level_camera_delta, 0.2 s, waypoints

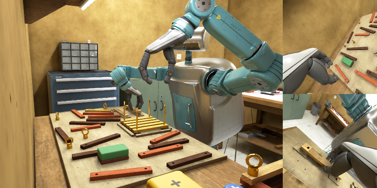R -37 293 1176, 0 100 0, 89 0 46, 17, tips 15 30 124, 22 62 125, 4 63 125. L 48 62 591, 0 100 0, 99 0 13, 36, tips 15 -21 124, 21 -72 125, 4 -72 125. Base. Camera 338, 0 18 98, 100 -1 0

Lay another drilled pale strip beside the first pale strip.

R500500500501500500485t503514496i499490497m500495498 L500500500500500500499t500500500i500501500m500500500 B500500500
